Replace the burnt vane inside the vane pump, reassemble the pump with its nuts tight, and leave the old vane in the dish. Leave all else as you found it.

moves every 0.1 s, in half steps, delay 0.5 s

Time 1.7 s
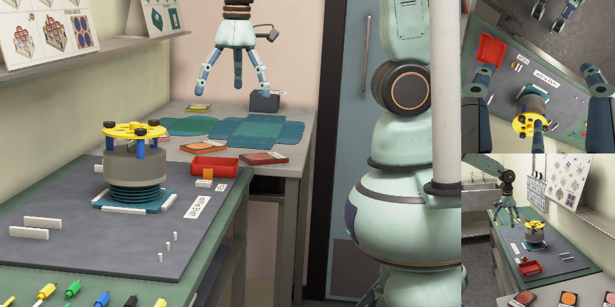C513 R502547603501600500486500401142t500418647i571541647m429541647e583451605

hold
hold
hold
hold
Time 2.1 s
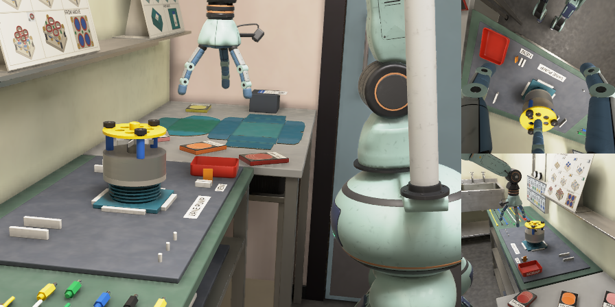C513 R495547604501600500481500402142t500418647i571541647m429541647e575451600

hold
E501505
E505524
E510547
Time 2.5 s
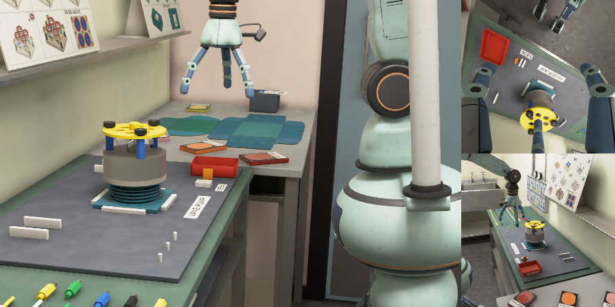C513 R496547604501600500481500402142t500418647i571541647m429541647e575451601

E513560
E511550
hold
hold
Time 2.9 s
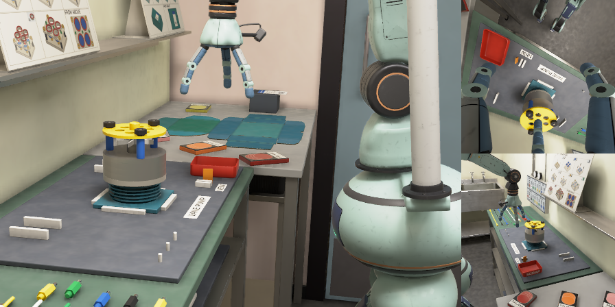C513 R496547604501600500481500402142t500418647i571541647m429541647e575451601

hold
hold
hold
hold
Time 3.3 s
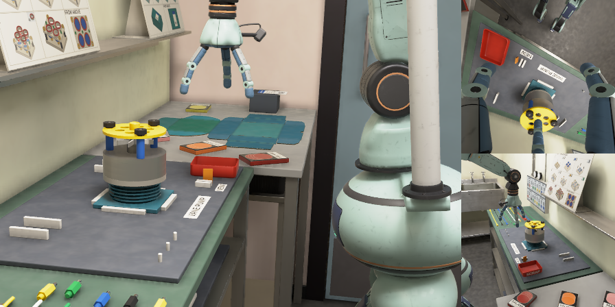C513 R496547604501600500481500402142t500418647i571541647m429541647e575451601

R500500500500504500500t500501500i499500500m501500500
R496500499500524500500t500512500i490494500m510494500
R489502499500548500500
R482502497500578500500t500511499i491495499m509495499
R478502497500602500500t500507499i491495499m509495499
R472504497500612500500t500506500i490495500m510495500
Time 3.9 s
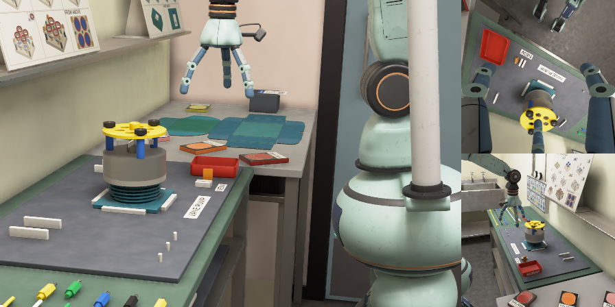C513 R496547604501600500481500402142t500418647i571541647m429541647e575451601

R467506494500612500500t500505500i490494500m510494500
R460506492500612500500t500506500i489494500m511494500
R453506492501614502500t500507500i490494500m510494500
R449506493499614503500t500508500i490494500m510494500
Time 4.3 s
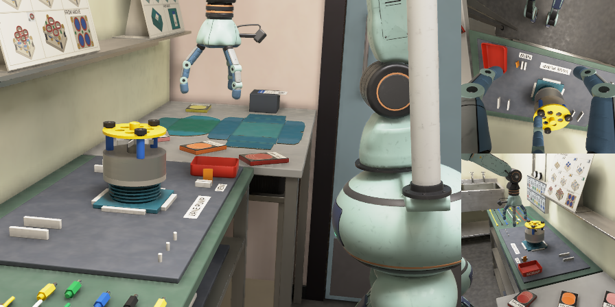C513 R493547604501600500439501421122t500431647i560534647m440535647e572451601

R449506493499614503500t500508500i490494500m510494500
R447508492500614500500t500508500i490494500m510494500
R449508491500612500500t500509500i490494500m510494500
R449508491499612503500t500509500i490494500m510494500
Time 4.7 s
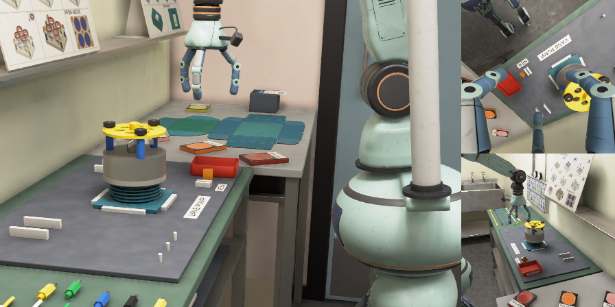C513 R485548602501600500400501493099t500438646i548528647m452528647e563453601

R449506493499614503500t500512500i491495500m509495500
R454508494501614502500t500512500i496497500m504497500
R460512494501612502500t500512500i497498500m503498500
R471516495499614503500t500503500i496497499m505497499
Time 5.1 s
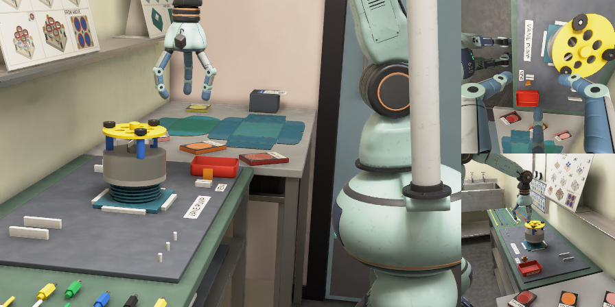C513 R475549601501600500423501564077t500447646i538522647m462522647e555455601

R480518496498614501500t500512497i481490493m519490493
R487520498500614500500t500504499i495498499m504498499
R494520500501608502500t500515496i486492494m514492494
R500516500501590502500t500499501i510505503m490505503
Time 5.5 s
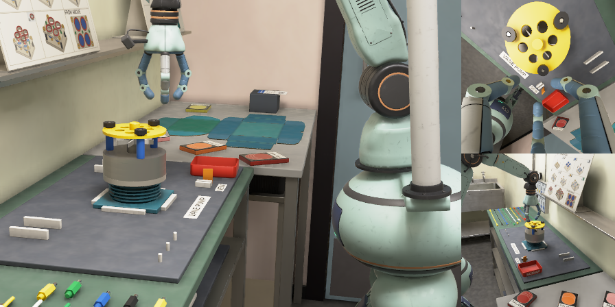C513 R464551600501600500497500600053t500460647i528516647m472516647e546459600

R502510499498566501500t500498502m491505503
R500506500498534501500
Rt500497501
hold
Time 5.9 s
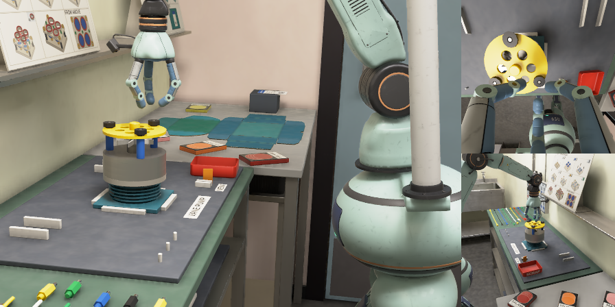C513 R459556599500600500580500560029t500471645i517510644m483510644e540463600

R500500500502500499500
hold
R500500500500500500500
hold
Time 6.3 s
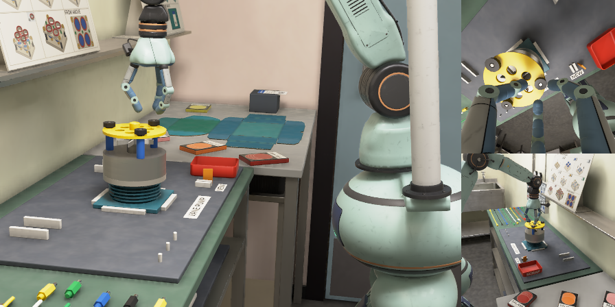C513 R459558599500600500597500523040t500471646i524514646m476514646e540463600

R503502501
R504506501
R505508503
R505510503
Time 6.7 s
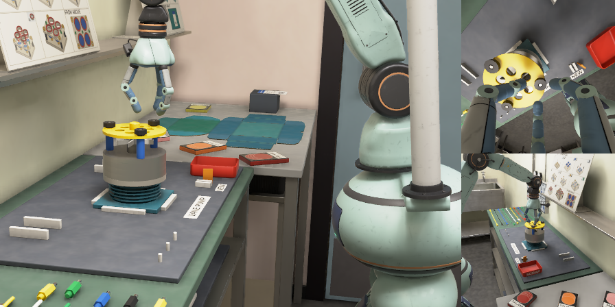C513 R459558599500600500597500523044t500470646i526515646m474515647e539463600

R504510501
R502510499
R502510499
R500510500
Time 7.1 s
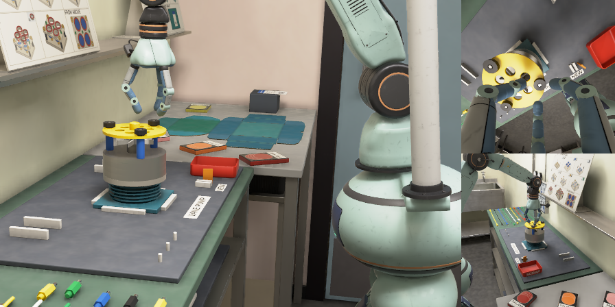C513 R459558599500600500597500523044t500470646i526515646m474515647e540463600

R500510500
R500510500
R500510500
R500510500
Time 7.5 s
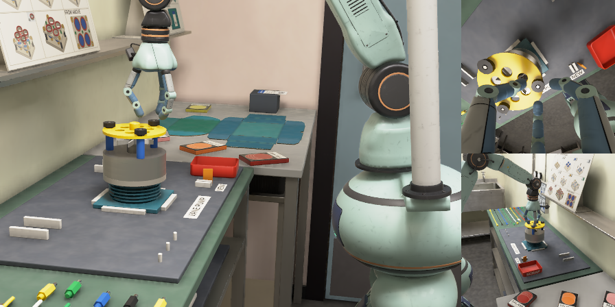C513 R460560599500600500597500523044t500470646i526515646m474515647e540463600

R500510500
R500512500
R500512500
R500500500
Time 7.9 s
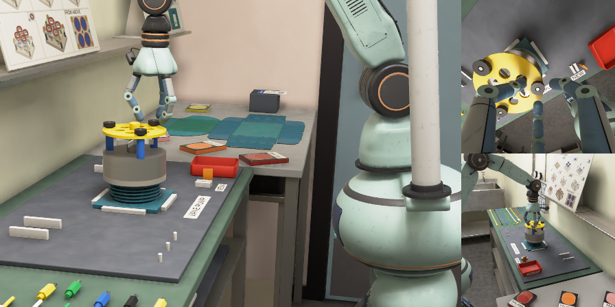C513 R460563599500600500597500523044t500470646i526515646m474515647e539463600

hold
hold
hold
hold
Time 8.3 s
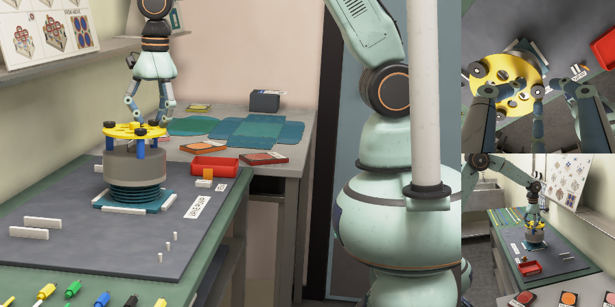C513 R460565599500600500597500523044t500470646i526515646m475515646e538464600

hold
R501498502t500503500i498499500m502499500
R501496502t500505500i496498500m504498500
R500496500
Rt500505500i496498500m504498500
Rt500504500i497498500m504498500
Rt500504500i497498500m504498500
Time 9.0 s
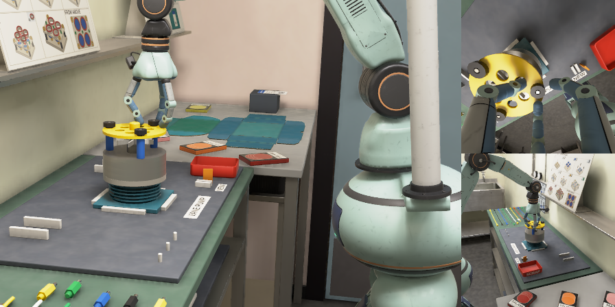C513 R460565599500600500597500523044t500470646i526515646m474515646e538464600

Rt500504500i497498500m504498500
Rt500504500i496498500m504498500
Rt500499500m504498500
Rt500499500i496498500m504497500
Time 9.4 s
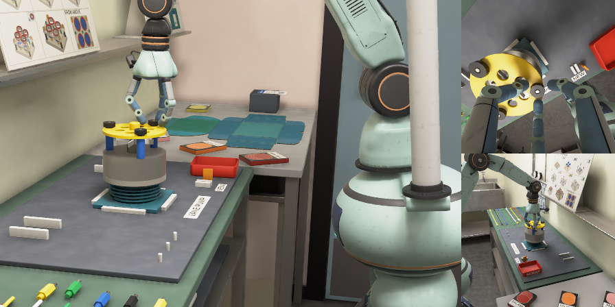C513 R460564599500600500597500523034t500476646i522512646m478512646e538463600

Ri496498500m504497500
Ri499499500m499500500
R500500500500496500500t500505498i495497497m506497497
R496500501500480500500t500510496i489494494m512493493
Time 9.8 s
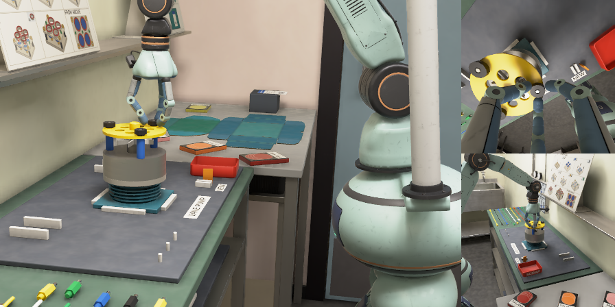C513 R460564599500600500597500523025t500479647i518510646m483510646e538463600

R494502502500462500500
R494500502500444500500t500509496i489492494m514493493
R496500501500428500500t500509496i488490493m516492491
R496500501500408500500t500511495i486489491m518491490
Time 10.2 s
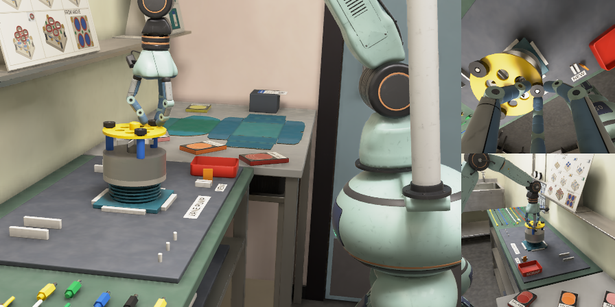C513 R461564599500600500597500523024t500478647i517509647m484509647e538463600

R496500501501390502500t500512494i484488490m520490488
R496500499501384502500
R497498499502380499500
R496500499502378499500
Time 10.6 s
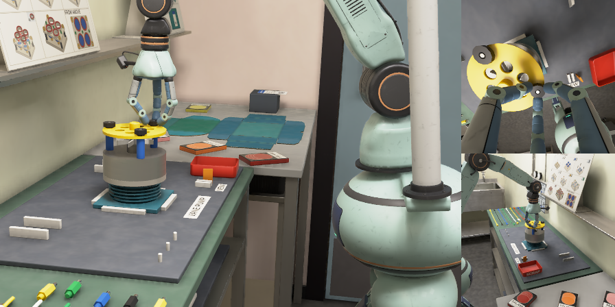C513 R460564599500600500580500559020t500481646i515510646m484509646e538464600

R497500499500380500500
R498498501501380502500
R498500501501378502500
R497500499500382500500
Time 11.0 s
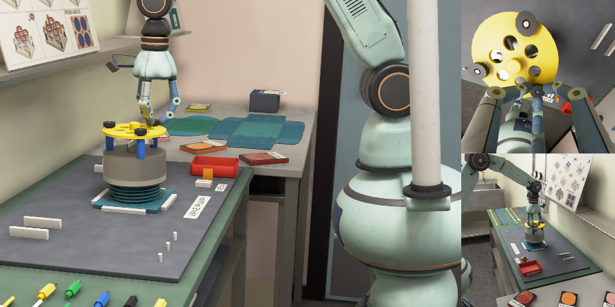C513 R460564599500600500508500600020t500481645i514509645m485508646e538464600

R497498499502380499500
R500498500502380499500
R500500500502380499500t500514494m519492490
R500500500500380500500
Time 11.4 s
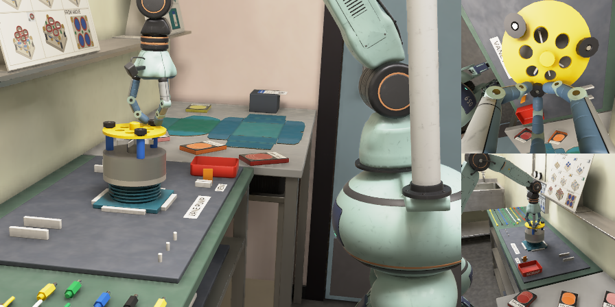C513 R460564599500600500426500568020t500481646i515509645m485508646e538464600

R500498500500380500500
R500498500502380499500
R500500500503380501500
R501500502500380500500
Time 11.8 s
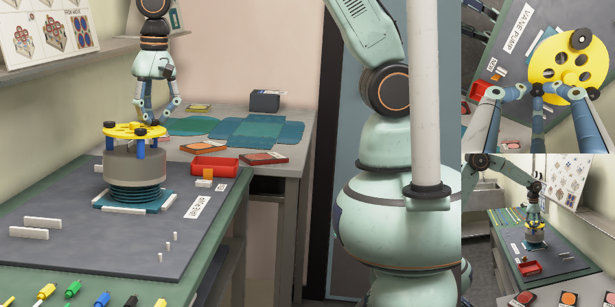C513 R460564599500600500401500485020t500480646i515509646m486508646e538464600

R501498502502380499500
R499500503502380499500t500512494m517489489
R499500503500380500500
R499500503501382502500
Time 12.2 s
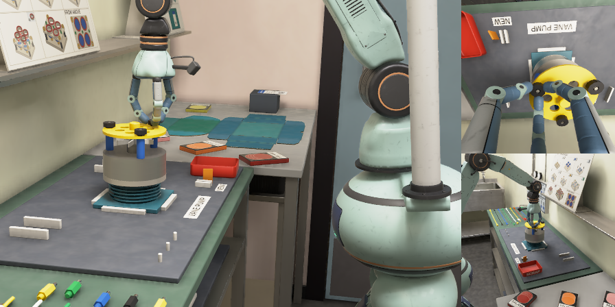C513 R460564599500600500441500419020t500481646i516509646m487509646e538464600

R499500503501382502500
R499500503503380501500
R497500503502388499500
R497500503500430500500
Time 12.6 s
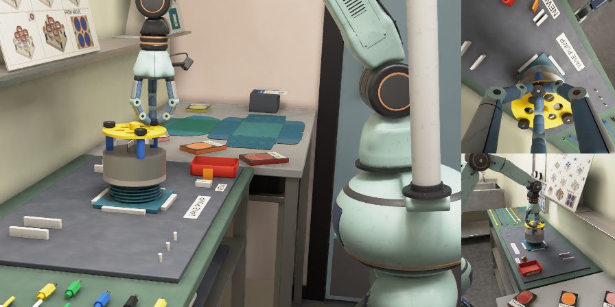C513 R460564599500600500527500404020t500482645i516509646m487509646e538464600

R497500503500474500500
hold
hold
R498500501500500500500
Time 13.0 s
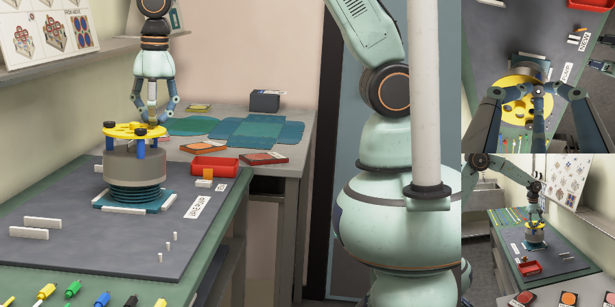C513 R460564599500600500592500460020t500482645i515510646m486509646e538464600

hold
hold
hold
R500500500500500500500
Rt500511495i483487489m519490489
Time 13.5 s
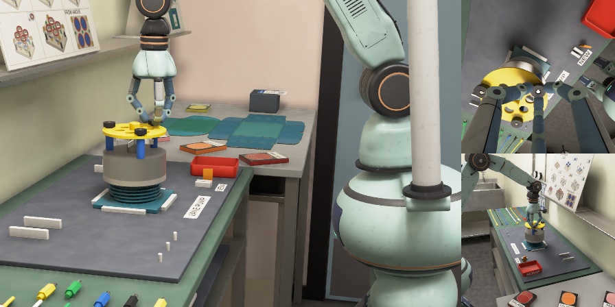C513 R460564599501600500598499481020t500482645i515510646m486509646e538464600

hold
hold
R500500500
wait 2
Ri482489489m518490489
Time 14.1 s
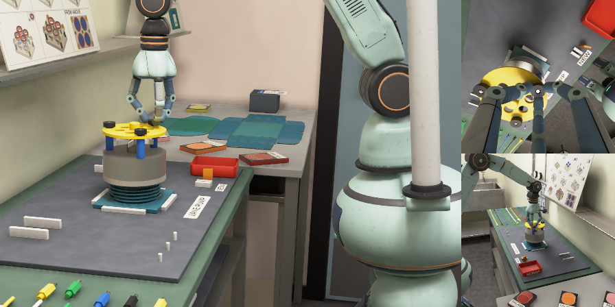C513 R460564599501600500598499482020t500481645i515509646m486509646e538464600

hold
R498500501t500507497i490494495m510494495
R497500503501502502500t500501500i499499500m501499500
R497500503501508502500t500498500i502501500m498501500
R497500503500514500500t500496500i503501500m497501500
R497500503500536500500t500496500i503501500m498501499
R498500501498576501500t500498500
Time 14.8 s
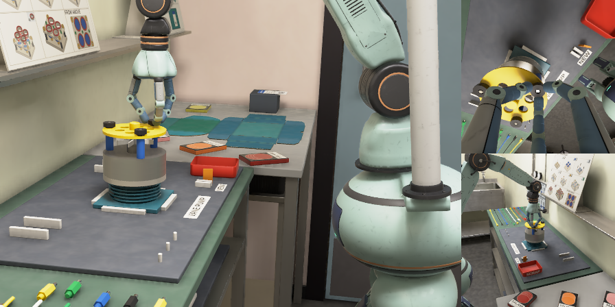C513 R460564599501600500598499481020t500481646i516509646m486509646e538464600

R502500499498606501500m499499499
R502500499500616500500
R500500500500618500500
R499500498498616501500
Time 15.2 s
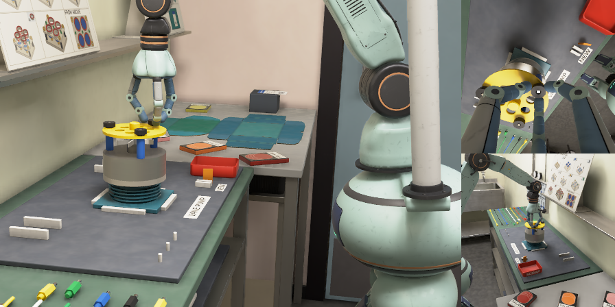C513 R460564599500600500596500473026t500478646i518510646m483512647e538464600

R502500499498618501500i501501500m498501500
R502500499499618498500t500499500m497501500
R500500500499618498500t500499501i502501500m497501501
R500500500498618501500t500498501
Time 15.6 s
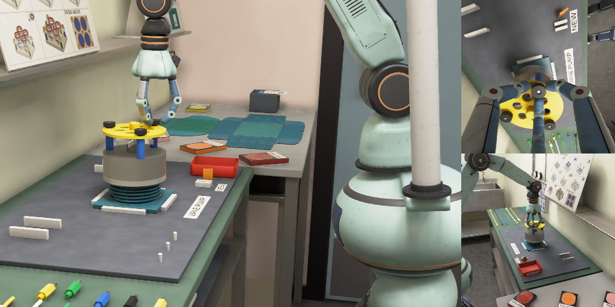C513 R460564599500600500548500413029t500477646i520511646m482511646e538464600

R500500500498620501500
R500500500498618501500m499500500
R500500500500618500500
R500500500500618500500
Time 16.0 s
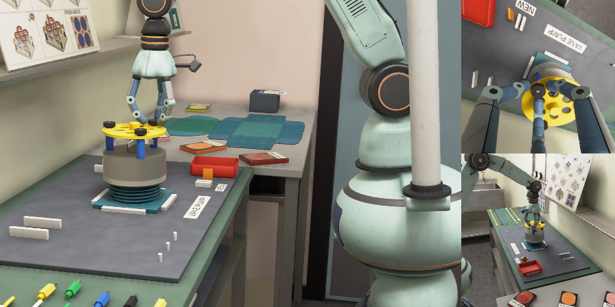C513 R460564599500600500453500412031t500476646i521512646m480512646e538464600

R500500500498618501500
R500500500498616501500
R500500500498618501500
R500500500498616501500
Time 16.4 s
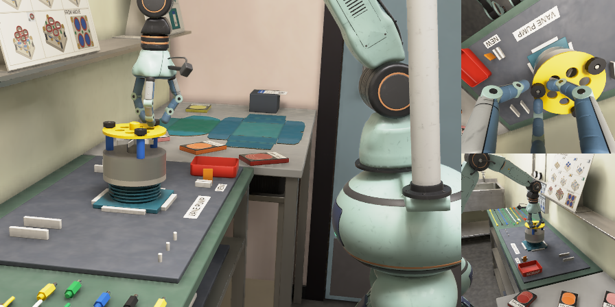C513 R460564599500600500402500481034t500475647i522512646m479512646e538463600

R500500500498618501500
R500500500497618499500
R500500500499618498500
R500500500500620500500
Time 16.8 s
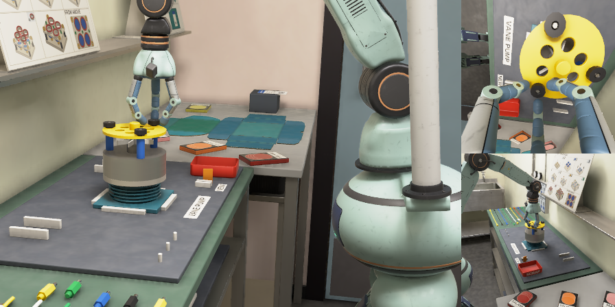C513 R460564599500600500417500556034t500475647i522512646m478512646e538463600

R500500500500618500500
R500500500498616501500
R500500500498618501500
R500500500500616500500
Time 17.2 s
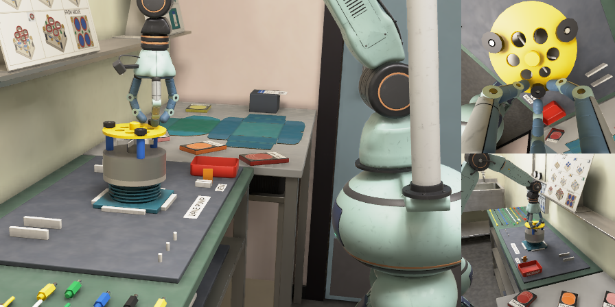C513 R460564599500600500502500600034t500475647i522512646m478512646e538464600

R500500500500596500500
R500500500500550500500
hold
hold
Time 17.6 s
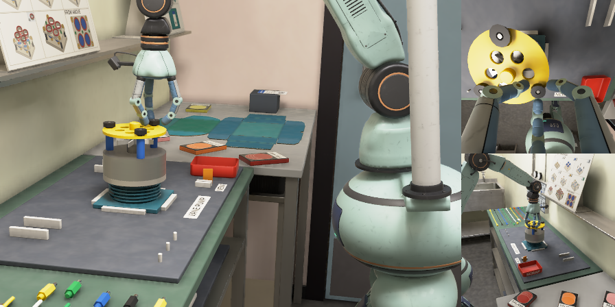C513 R460564599500600499579500561034t500475647i522512646m478512646e538464600

Rt500505500i496498500m504498500
hold
Rt500505500m504498500
Rt500505500i496498500m504498500
